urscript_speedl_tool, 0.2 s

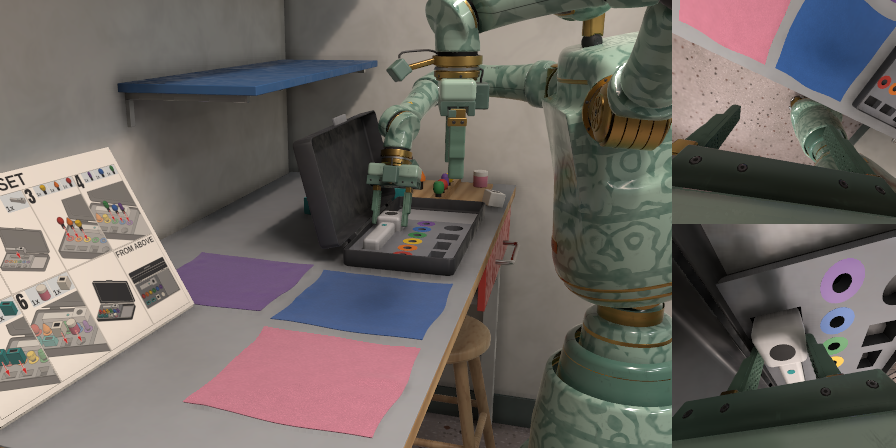R 114 425 1531, -11 94 -32, 95 0 -31, 54. L 169 203 1044, 0 100 0, 11 0 99, 110. Base. Camera 469, 0 27 96, 100 1 0

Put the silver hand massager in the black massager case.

speedl(in_tool([0.011, 0.001, 0.018, 0.00, 0.00, 0.00]), a=5) # right
rq_move(154) # right
speedl(in_tool([0.000, 0.000, 0.000, 0.00, 0.00, 0.00]), a=5) # left
rq_move(0) # left
set_base([0.000, 0.000, 0.00])
